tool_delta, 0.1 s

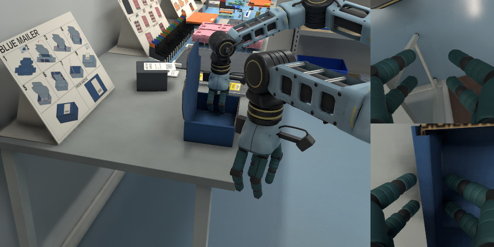R 131 573 1206, 3 99 14, -24 14 -96, 31, tips 19 -25 131, 19 22 129, -19 22 129, -19 -24 131. L 150 450 626, 0 100 1, -55 1 -83, 36, tips 19 26 131, 19 -26 131, -19 -27 131, -19 26 131. Base. Camera 592, 2 47 88, 100 -4 0

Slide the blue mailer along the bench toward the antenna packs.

R499499491496500500516t500499500i500516503m500515503r500498500 L499501500500500500501t500499500i500500500m500500500r500500500 B500500500
